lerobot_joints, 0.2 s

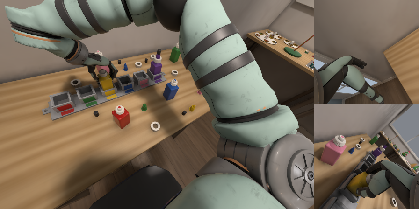R joints 131 32 -109 81 -118 126 -69, 563 -89 83, 0 1 -100, 0 -100 -1, 36, tips 12 15 105, 17 63 105, 3 63 105. L joints 117 115 -61 120 132 -112 88, 441 388 284, 0 0 -100, -95 -30 0, 81, tips 13 10 103, 18 -89 104, 3 -90 105. Torso joints 118. Base. Camera 217 -45 406, 38 -42 -83, -53 -83 17
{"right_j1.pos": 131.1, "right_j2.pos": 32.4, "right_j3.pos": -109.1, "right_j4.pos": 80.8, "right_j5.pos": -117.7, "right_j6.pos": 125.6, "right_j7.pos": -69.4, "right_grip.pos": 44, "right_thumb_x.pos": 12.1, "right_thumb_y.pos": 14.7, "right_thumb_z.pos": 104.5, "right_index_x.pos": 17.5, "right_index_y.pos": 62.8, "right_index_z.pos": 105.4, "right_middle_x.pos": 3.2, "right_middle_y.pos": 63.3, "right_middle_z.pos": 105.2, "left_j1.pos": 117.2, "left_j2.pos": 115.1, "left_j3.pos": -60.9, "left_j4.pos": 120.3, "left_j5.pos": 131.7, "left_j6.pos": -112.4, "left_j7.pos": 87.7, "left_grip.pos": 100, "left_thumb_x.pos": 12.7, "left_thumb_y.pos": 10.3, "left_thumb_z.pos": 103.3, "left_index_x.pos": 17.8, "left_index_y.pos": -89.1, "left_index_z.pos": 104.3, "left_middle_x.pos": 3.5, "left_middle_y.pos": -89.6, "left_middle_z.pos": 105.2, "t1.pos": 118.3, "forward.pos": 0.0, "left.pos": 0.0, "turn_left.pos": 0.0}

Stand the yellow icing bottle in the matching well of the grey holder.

{"right_j1.pos": 130.9, "right_j2.pos": 32.3, "right_j3.pos": -109.0, "right_j4.pos": 80.7, "right_j5.pos": -117.7, "right_j6.pos": 125.4, "right_j7.pos": -69.2, "right_grip.pos": 26, "right_thumb_x.pos": 13.0, "right_thumb_y.pos": 35.1, "right_thumb_z.pos": 100.2, "right_index_x.pos": 16.9, "right_index_y.pos": 50.0, "right_index_z.pos": 102.1, "right_middle_x.pos": 3.5, "right_middle_y.pos": 55.5, "right_middle_z.pos": 102.9, "left_j1.pos": 117.2, "left_j2.pos": 115.1, "left_j3.pos": -60.9, "left_j4.pos": 120.4, "left_j5.pos": 131.7, "left_j6.pos": -112.4, "left_j7.pos": 87.7, "left_grip.pos": 100, "left_thumb_x.pos": 12.7, "left_thumb_y.pos": 10.3, "left_thumb_z.pos": 103.3, "left_index_x.pos": 17.8, "left_index_y.pos": -89.1, "left_index_z.pos": 104.2, "left_middle_x.pos": 3.5, "left_middle_y.pos": -89.6, "left_middle_z.pos": 105.2, "t1.pos": 118.3, "forward.pos": 0.0, "left.pos": -0.1, "turn_left.pos": 0.0}
